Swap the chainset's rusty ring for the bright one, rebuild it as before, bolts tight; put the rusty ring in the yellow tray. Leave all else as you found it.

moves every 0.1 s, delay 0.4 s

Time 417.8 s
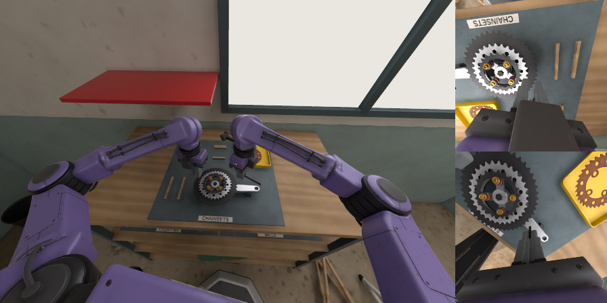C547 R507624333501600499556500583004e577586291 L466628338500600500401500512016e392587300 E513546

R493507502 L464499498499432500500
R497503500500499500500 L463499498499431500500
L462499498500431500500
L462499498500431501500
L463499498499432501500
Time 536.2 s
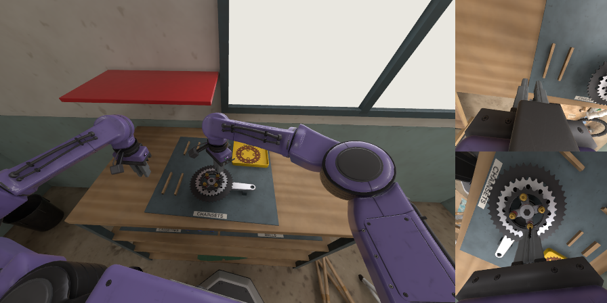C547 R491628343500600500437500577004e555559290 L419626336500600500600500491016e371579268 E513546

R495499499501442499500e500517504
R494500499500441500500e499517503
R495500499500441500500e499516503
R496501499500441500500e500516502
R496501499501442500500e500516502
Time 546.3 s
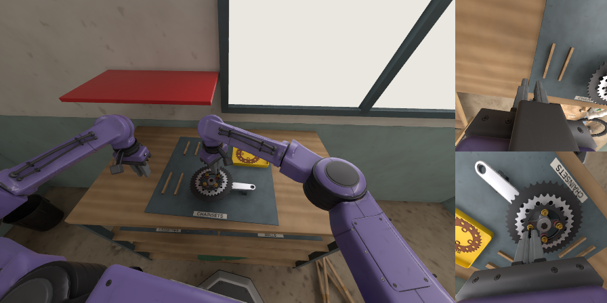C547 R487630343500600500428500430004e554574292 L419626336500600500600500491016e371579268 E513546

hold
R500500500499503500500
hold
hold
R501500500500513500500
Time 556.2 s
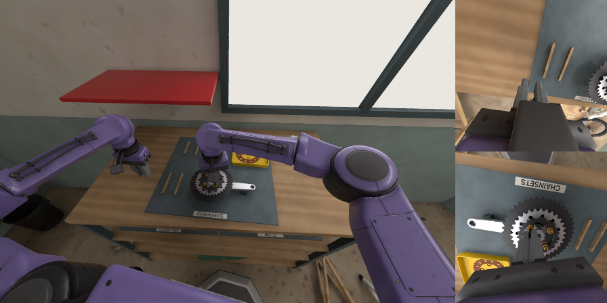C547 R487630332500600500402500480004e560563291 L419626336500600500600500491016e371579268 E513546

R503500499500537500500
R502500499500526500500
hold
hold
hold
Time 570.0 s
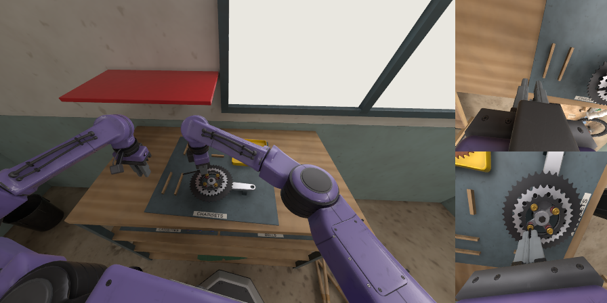C547 R475630342500600500505500400004e541576290 L419626336500600500600500491016e371579268 E513546

R504500503500569500500e501490498
R505500502500569500500e501489499
R505500501500569500500e502488499
R505500499500569500500e504487499
R505500498500566500500e504487499
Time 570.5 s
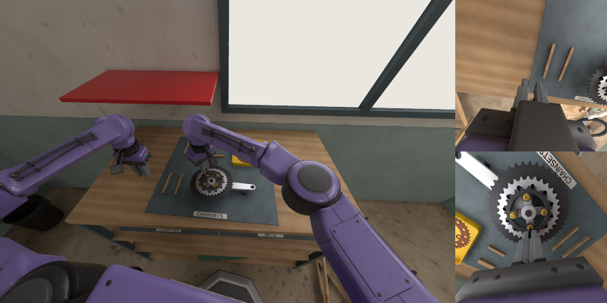C547 R476630344500600500415500447004e540572289 L419626336500600500600500491016e371579268 E513546

R503500498500546500500
R501500499500523500500
hold
hold
hold
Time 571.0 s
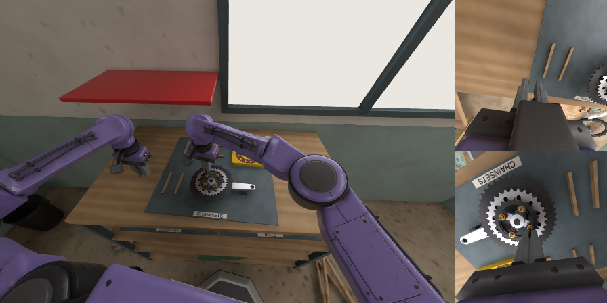C547 R478630344500600500412500547004e542566289 L419626336500600500600500491016e371579268 E513546

R501500499500513501500
R501500498500525501500
R502500498500534501500
R501500497500536500500e501493499
R501500497500537500500
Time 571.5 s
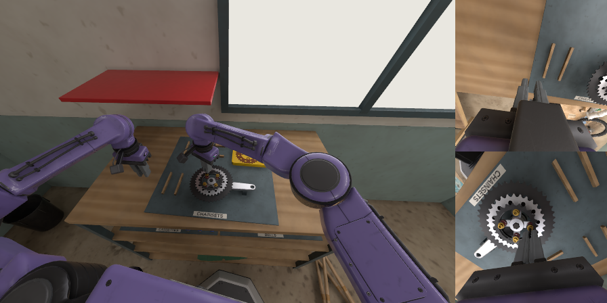C547 R479630344500600500418500557004e541566289 L419626336500600500600500491016e371579268 E513546

R501500497500535500500
R500500498499525500500
R500500499
R500500499500504500500
hold
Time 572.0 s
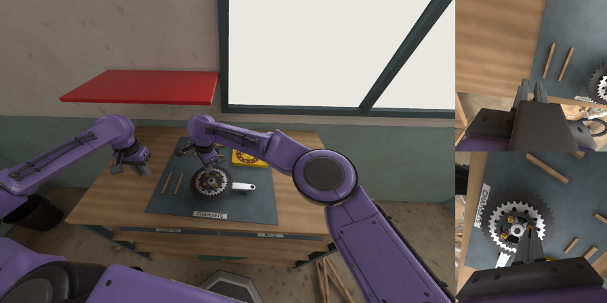C547 R480630343500600501457499590004e542562288 L419626336500600500600500491016e371579268 E513546

hold
hold
R499500500500496500500
R499499500500492500500
R499496500500492500500
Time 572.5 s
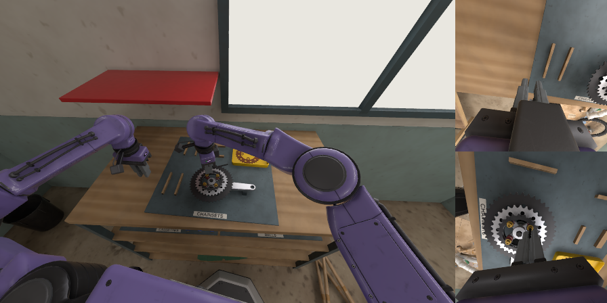C547 R480630343500600501472499596004e542561288 L419626336500600500600500491016e371579268 E513546

R500493500
R500490500
R500491500500496500500
R499494500500480500500
R498497501500461500500e501509503
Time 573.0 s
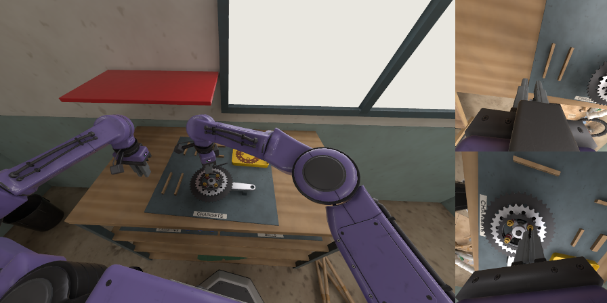C547 R480629343500600500464500593004e542561288 L419626336500600500600500491016e371579268 E513546

R496499501500448500500
R496500501500443500500e500515504
R496500501500442500500e499515503
R496500501500441500500e498514502
R496500500501441500500e497512503
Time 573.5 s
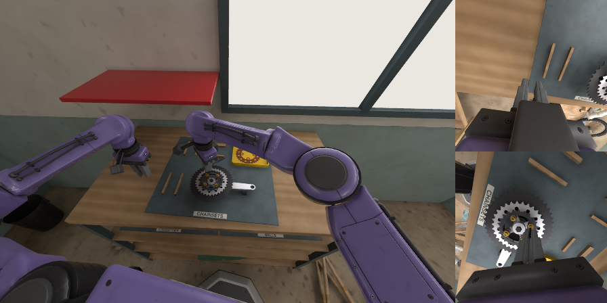C547 R479627343500600500432500573004e542562288 L419626336500600500600500491016e371579268 E513546

R496500500501441500500e497510502
R496500500501441500500e497511502
R497501500500443499500e496511500
R498503500500448499500
R499504500500457500500
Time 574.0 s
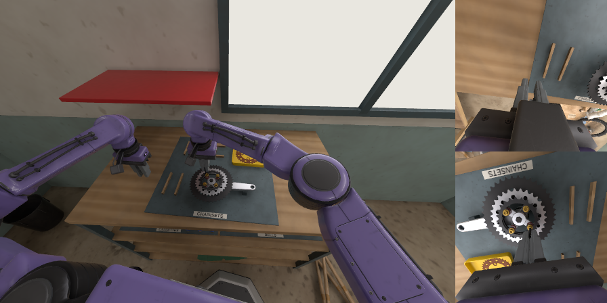C547 R477627343500600500400500491004e541568289 L419626336500600500600500491016e371579268 E513546

R499504500500472500500
hold
hold
hold
hold
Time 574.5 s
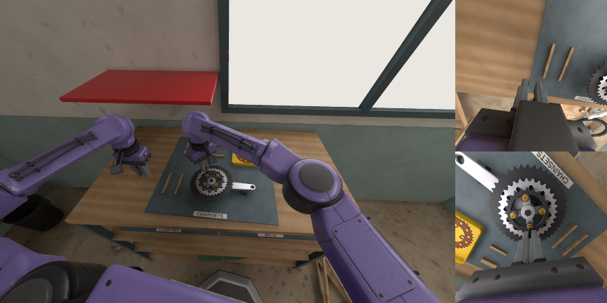C547 R476628343500600500432500427004e540572289 L419626336500600500600500491016e371579268 E513546

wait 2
R501501500
R501502500
R501503501
R500503500
R500504500
R500504500
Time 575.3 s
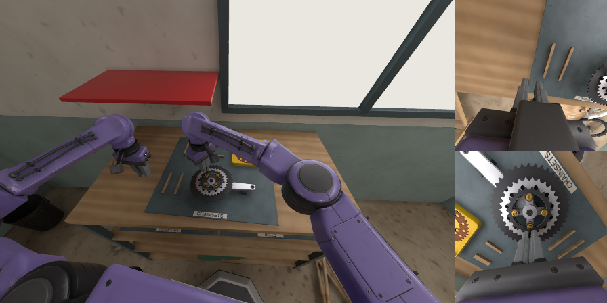C547 R476629343500600500435500424004e540572290 L419626336500600500600500491016e371579268 E513546

R500503500500504500500
R501502500500511500500
R502500501500522500500e502501500
R502500501500531500500
R502500501500526500500
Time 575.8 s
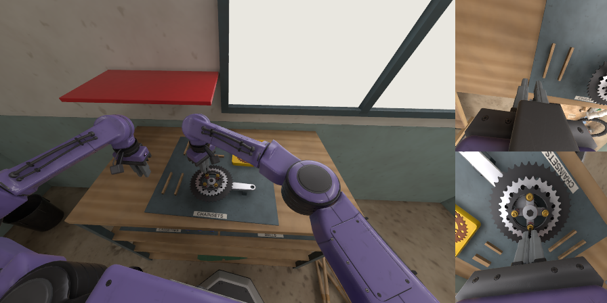C547 R476630344500600500434500425004e540573290 L419626336500600500600500491016e371579268 E513546

hold
hold
hold
hold
R501500500500510501500
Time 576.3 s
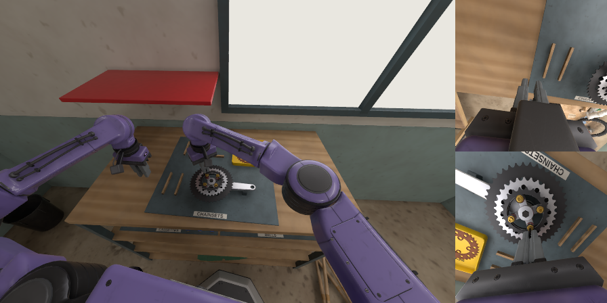C547 R476630344500600500414500449004e540573290 L419626336500600500600500491016e371579268 E513546

R502500500500518501500
R502500500500517500500
R501500500
hold
hold
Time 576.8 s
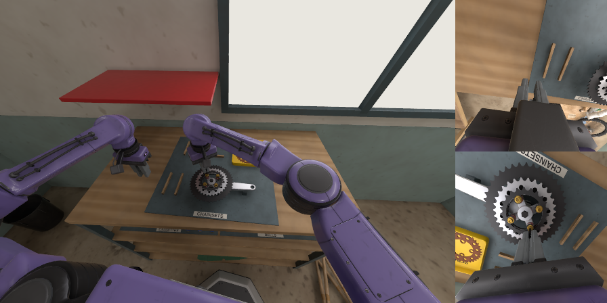C547 R477630344500600500411500454004e540572290 L419626336500600500600500491016e371579268 E513546

hold
R500500500500494501500
R499499499500487500500
R499496499500487500500
R500492499
R500490500
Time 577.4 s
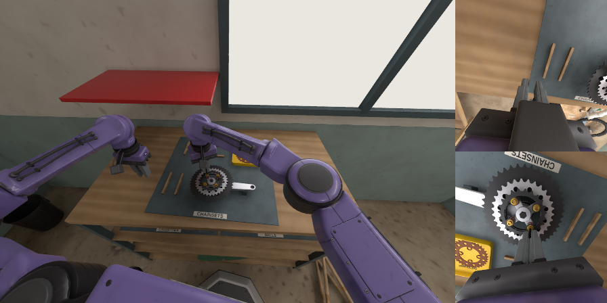C547 R477630344500600500407500464004e540571289 L419626336500600500600500491016e371579268 E513546

R502491500500498500500
R511493498500490500500e515499504
R521495496500482500500
R526497496500477500500
R525500496500478500500
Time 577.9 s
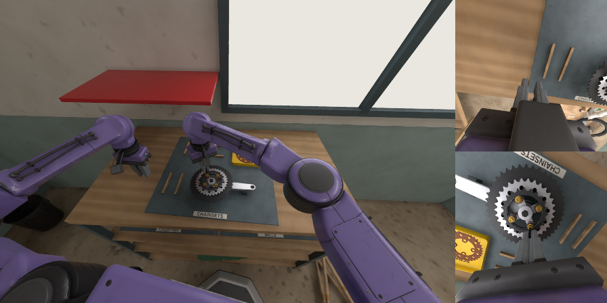C547 R477628344500600500412500452004e540570289 L419626336500600500600500491016e371579268 E513546

R518504497499482500500
R510507498499487500500
R504506499500492500500
hold
hold
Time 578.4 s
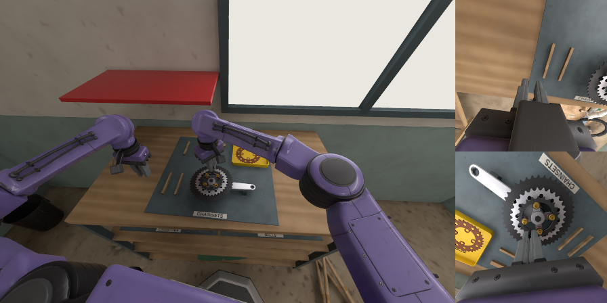C547 R485626343500600501429500430004e553570292 L419626336500600500600500491016e370579268 E513546

R501500499
hold
hold
hold
R501501500
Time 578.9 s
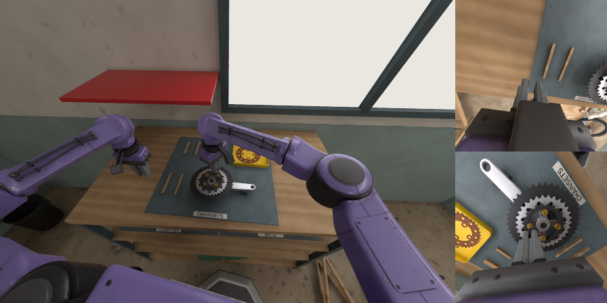C547 R487628342500600501436500423004e554571292 L419626336500600500600500491016e371579268 E513546

R501502500
R501503500
R500504500
R500504500
R500504500500501500500
R501503500500505500500e500504501
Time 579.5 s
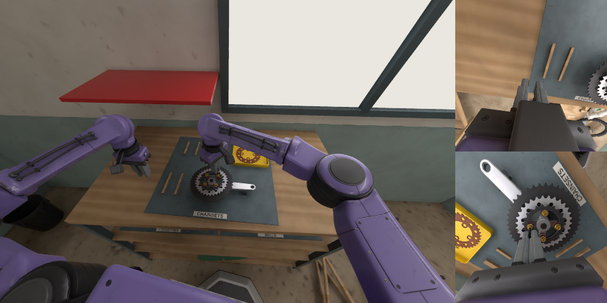C547 R487629342500600501436500423004e555571292 L419626336500600500600500491016e371579268 E513546

R501503500499509500500
R501501500499510500500
R501501500500509500500
hold
hold
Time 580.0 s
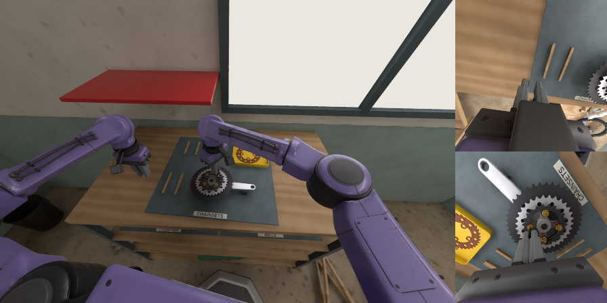C547 R487630343500600501433500425004e555572292 L419626336500600500600500491016e371579268 E513546

hold
R500501499499496500500
R500500499499489500500
R500497499499489500500
R500493499
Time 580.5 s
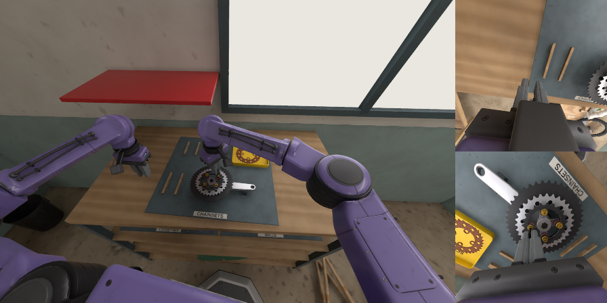C547 R487630343500600501429501430005e555572292 L419626336500600500600500491016e371579268 E513546

R501491499
R501490499500499500500
R500489500501496501500
R500488501502491503500e508502501 L503500500500500499506
R501489501504480506500 L518498499500501492500
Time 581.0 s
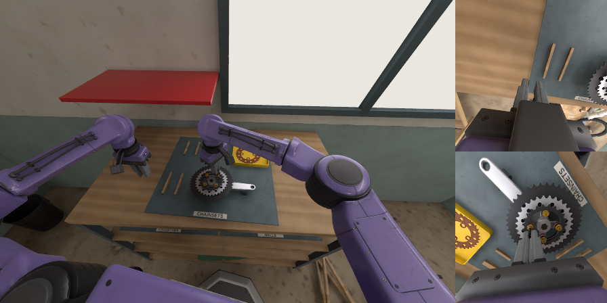C547 R487629342500600500437500422004e554571292 L419626336500600500600500491016e371579268 E513546

R502492501506470509500 L536495498500503484500
R503494502509463510500 L549492498500504479500
R504495502510461510500e531518500 L554491498500504477500
R505495502512461509500e529521500 L555491498500504476500
R506496503513461508500e530523498 L555490498501504476500
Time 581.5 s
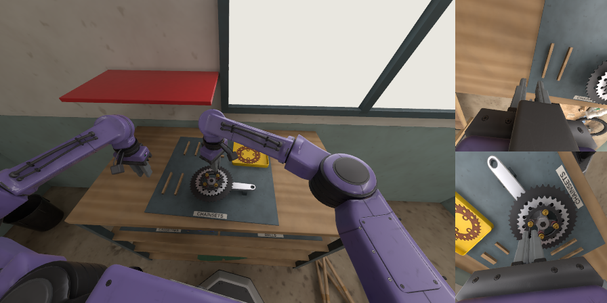C547 R487624343495600503450500413004e560572292 L423626335505600500599495491022e371579268 E513546

R506497503515461507500e528523496 L555490498501504476500e501501502
R507498502517462507500e528526494 L555490497501504476500
R508497502518462506500e526525493 L555489497501503476500
R508498502519463506500e526525491 L555489498502503476500
R508498503521464505500e524524490 L554489498502503476500
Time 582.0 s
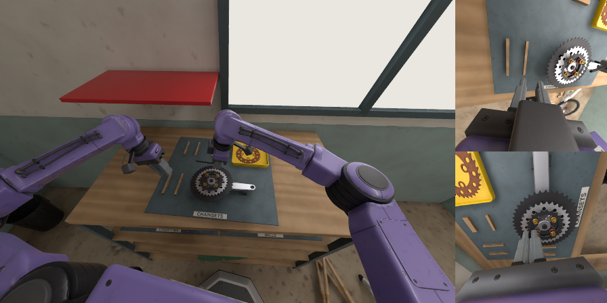C547 R489622344477597511507513401004e573581292 L446622335539592499591461484022e372579271 E513546

R507498503522465504500e521526489 L553489498503503476500
R506497503523465503500e519526488 L550489498502503476500
R506497502523468503500e516523489 L546490498502502478500
R504498501517478502500e511516492 L537498498502501485500
R502499500509489501500 L529506499
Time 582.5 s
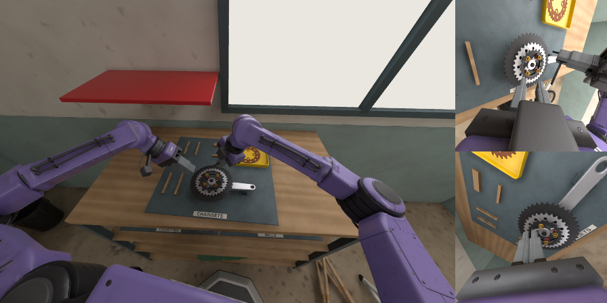C547 R492621345459589520556542428004e584592288 L470617334569573498571432479022e374579276 E513546

L522511499
L517510499500500499500
L512507499
R500499500 L507504500
L503502500
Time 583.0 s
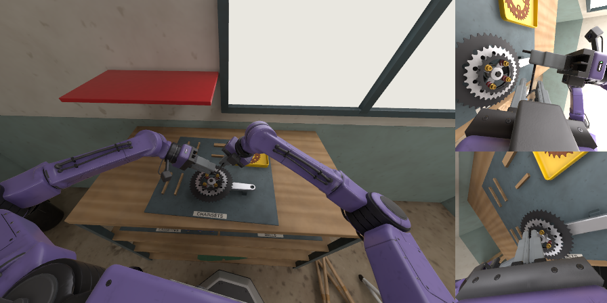C547 R494620345448582525574558465004e589598285 L488616333584555497552419475022e377581283 E513546

L501501500500500500478
hold
hold
hold
hold
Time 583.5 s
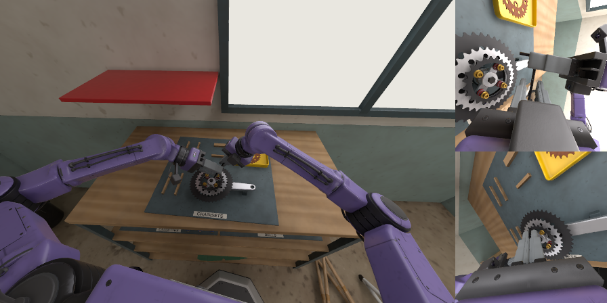C547 R494620345448582525574558465004e589598285 L492618333584554497552418475022e378581285 E513546

hold
hold
R500500500500500500520
hold
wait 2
R501499499
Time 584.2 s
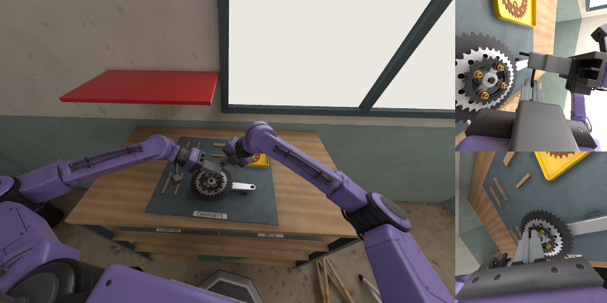C547 R494620345448582525574558465019e589598285 L492618333584554497552418475004e378581285 E513546

R505493497
R510486495499501500500
R518484492494507498500
R525488490488513495500e513480498
R534494486483520493500e515476497
R541501484481524491500e518477494 L500501503500499501500
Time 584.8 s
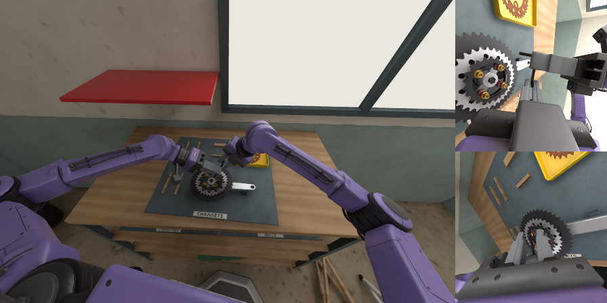C547 R496618345448582525574558465024e590597284 L492618333584554497552418475004e379581285 E513546

R548506482481527490500e523476490 L500509519502497509500
R553511480482528489500e526479486 L501518537504495518500
R557514479483529489500e526481484 L502525554506493525500
R558515479484529489500e526482482 L502528562506492527500e538490543
R559516479485529488500e525482481 L501528565507491527500e543491542
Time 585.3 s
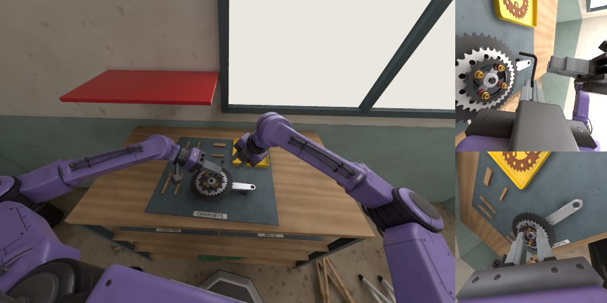C547 R511616339463591518563539433024e598587282 L492619335583556498554420476004e380581286 E513546

R558515478486530487500e522482481 L500527565508491527500
R555515479488530486500e519482482 L499527565509491527500
R549514481490528486500e516484484 L499527564509490528500
R534510487494519490500e509490490 L498529559510490528500
L497528552511490527500
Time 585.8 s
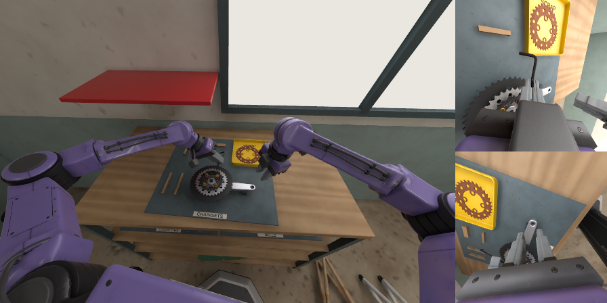C547 R536622329486599508530512405024e609580274 L493632361554583512583449477004e396577304 E513546

L496525539510491524500
R500500499499501499500 L496520526509493519500
L497517514506496512500
L499516505
R500500500 L499512501
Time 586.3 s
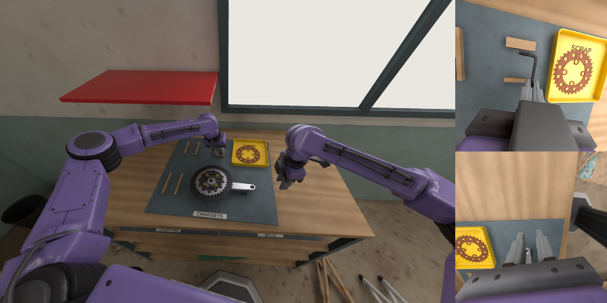C547 R549626324499600501505501400024e613575269 L492644385515595529598489486004e421574317 E513546

L500508500
hold
hold
hold
L500500500500500500518
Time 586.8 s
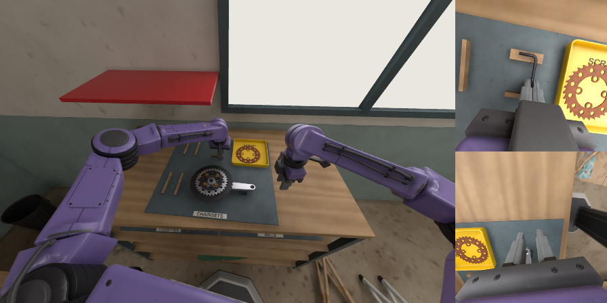C547 R549626324500600500505500400024e613575270 L491650389504594534599500489004e427575318 E513546

hold
L500500500
hold
L500497499
L500492498
L498487497499500500500
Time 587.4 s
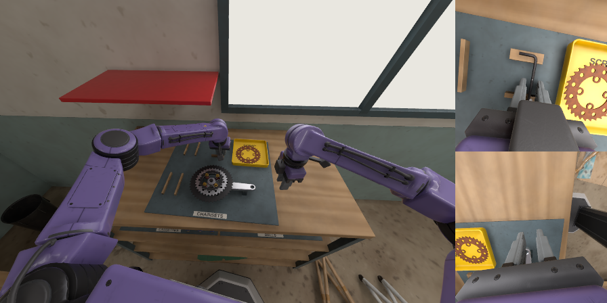C547 R549626324500600500505500400024e613575270 L491651389504594534599500489022e428575318 E513546

L495484494498500500500
L488483488496500501500e485493496
L477480481494500501500
L466480474492500501500
L458480469491500501500
L454482466491500501500e455491480
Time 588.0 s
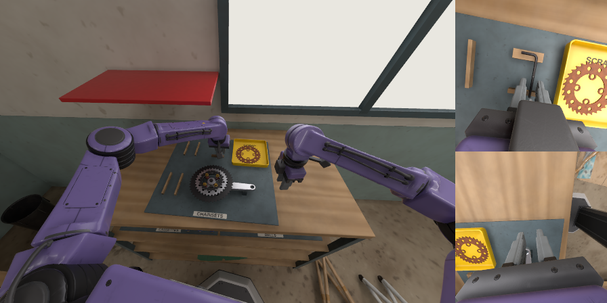C547 R549626324500600500505500400024e613575270 L490645387503595532599500489022e425572317 E513546

L452483465491500501500
L451485464492499501500
L451486464492500501500
L450487464492500501500
L450487464492500501500e461504467
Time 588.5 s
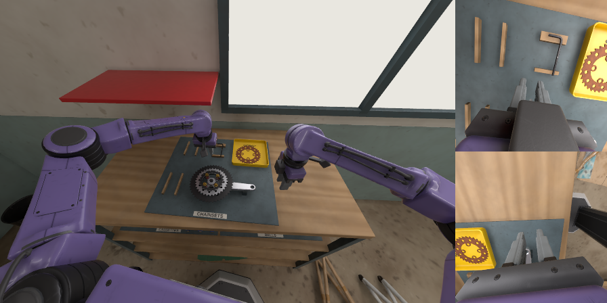C547 R549626324500600500505500400024e613575270 L472637374502598521599500489022e407568310 E513546

L450487464492500501500e463507465
L450487464491500501500e466509464
L453487467492500502500e471510466
L458488470492500502500
L469491478494500501500
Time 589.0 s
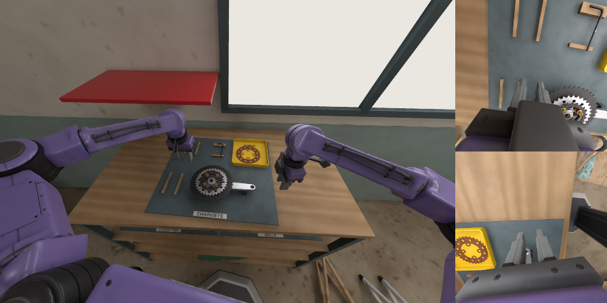C547 R549626324500600500505500400024e613575270 L450630358502599510599500489022e388567296 E513546

L483495487
hold
L499500499
hold
hold
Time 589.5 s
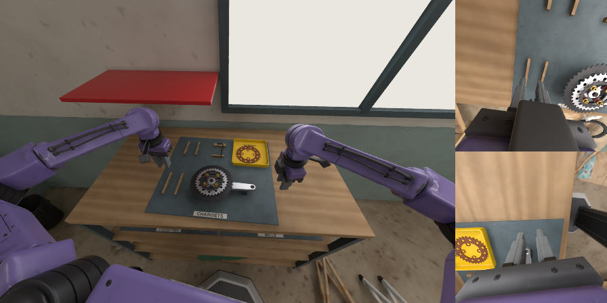C547 R549626324500600500505500400024e614575270 L434626346501600501599499489022e378571283 E513546

hold
hold
hold
hold
hold
